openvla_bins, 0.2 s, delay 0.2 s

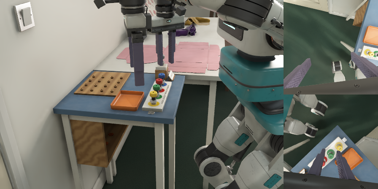R 90 -126 1066, 4 89 45, -91 22 -35, 35. L -14 -66 810, 4 89 45, -12 -44 89, 128. Base. Camera 561, -4 -89 -45

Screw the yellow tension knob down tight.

done
